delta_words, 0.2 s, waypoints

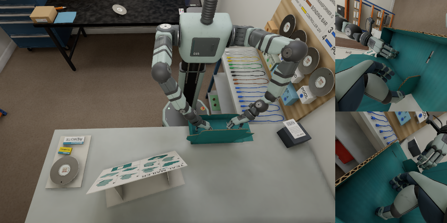R 221 1000 443, 0 99 -16, 100 -1 -5, 60, tips 11 4 104, 18 78 105, 3 75 105, -11 77 102. L 393 933 420, 1 92 -40, 100 0 1, 42, tips 13 -13 105, 17 -67 105, 3 -67 105, -11 -68 102. Base. Camera 1874, 0 86 50, 100 0 0

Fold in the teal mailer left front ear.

R left 5 down 12 tipleft 1 close 2t502501500i500496501m500500500r500500500 L right 2 up 22 away 9 tipaway 0 open 3t500503500i500500500m500499500r500500500 B500500500
